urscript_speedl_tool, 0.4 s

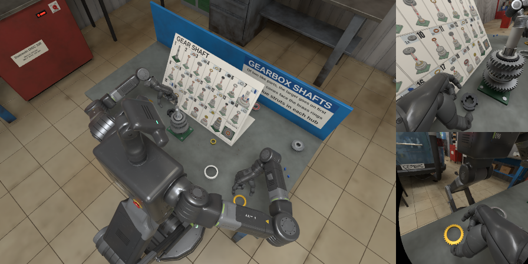R 198 1089 304, -1 85 -52, -100 -1 1, 42, tips 15 8 125, 15 87 126, 6 44 74, -10 40 66, -22 39 60. L -178 1082 815, 11 86 -49, -98 0 -22, 44, tips 15 -7 120, 15 -87 121, 6 -43 74, -10 -40 66, -21 -39 59. Base. Camera 1924, -1 86 51, 100 1 0

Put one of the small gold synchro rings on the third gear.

speedl(in_tool([0.000, 0.000, 0.000, 0.00, 0.00, 0.00]), a=5) # right
rq_move(66) # right
set_thumb([0.000, -0.042, -0.006]) # right
set_index([0.000, 0.037, -0.006]) # right
set_middle([0.000, 0.000, 0.000]) # right
set_ring([0.000, 0.000, 0.000]) # right
set_little([0.000, 0.000, 0.000]) # right
speedl(in_tool([0.000, 0.000, 0.000, 0.00, 0.00, 0.00]), a=5) # left
rq_move(139) # left
set_thumb([0.000, 0.000, 0.000]) # left
set_index([0.000, 0.000, 0.000]) # left
set_middle([0.000, 0.000, 0.000]) # left
set_ring([0.000, 0.000, 0.000]) # left
set_little([0.000, 0.000, 0.000]) # left
set_base([0.000, 0.000, 0.000])
